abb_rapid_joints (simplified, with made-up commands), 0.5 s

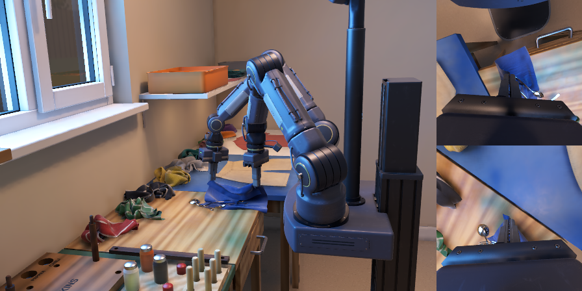R joints 2 35 -1 101 -30 40 -111, 495 -241 835, 10 0 -99, -77 -63 -8, 2. L joints -52 56 6 95 -21 49 51, 302 -166 844, 0 0 -100, 37 93 0, 2. Torso joints 467. Base. Camera 41 1355 1353, 25 -94 -23, -97 -25 -4
T_ROB_R: MoveAbsJ [2.4,35.2,-1.0,101.0,-30.1,40.2,-110.6], v10, fine, tool0;
T_ROB_R: g_MoveTo 1.8;
T_ROB_L: MoveAbsJ [-52.3,55.6,5.8,94.5,-21.1,49.2,50.9], v10, fine, tool0;
T_ROB_L: g_MoveTo 1.9;
Set_torso [466.8];
Set_base [0.0,0.0,0.0];

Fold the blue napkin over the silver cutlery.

T_ROB_R: MoveAbsJ [8.1,38.7,-1.8,97.3,-28.8,40.5,-113.1], v150, fine, tool0;
T_ROB_R: g_MoveTo 0.0;
T_ROB_L: MoveAbsJ [-54.2,63.9,5.9,86.5,-21.2,49.0,52.4], v150, fine, tool0;
T_ROB_L: g_MoveTo 0.4;
Set_base [0.0,-0.1,0.0];
